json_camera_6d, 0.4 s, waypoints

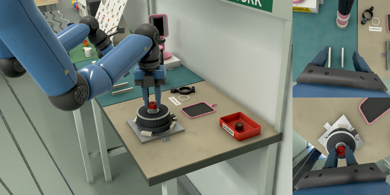R 21 17 1104, 9 88 46, 99 -2 -15, 27. L -92 -114 1373, 54 68 49, 24 43 -87, 76. Base. Camera 616, -8 -88 -46
{"right": {"position": [0.021, 0.017, 1.104], "rotation": [0.129, -0.468, 0.874, 0.988, -0.017, -0.155], "gripper": 0.027}, "left": {"position": [-0.092, -0.114, 1.373], "rotation": [0.804, -0.591, -0.067, 0.241, 0.427, -0.871], "gripper": 0.076}, "base": [0.000, 0.000, 0.000]}

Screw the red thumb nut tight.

{"right": {"position": [0.020, 0.017, 1.104], "rotation": [0.393, -0.453, 0.800, 0.916, 0.118, -0.383], "gripper": 0.039}, "left": {"position": [-0.092, -0.114, 1.372], "rotation": [0.805, -0.589, -0.068, 0.241, 0.429, -0.871], "gripper": 0.076}, "base": [0.000, 0.000, 0.000]}
